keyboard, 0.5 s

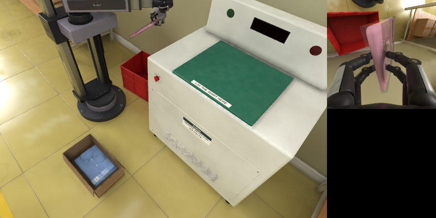R -30 792 1513, -33 82 48, -63 -56 53, 21, tips 18 -21 144, 18 17 143, -18 18 144, -18 -19 144. Camera 1611, 3 78 63, 100 -4 0

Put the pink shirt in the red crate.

> f43 w1 k1 x15
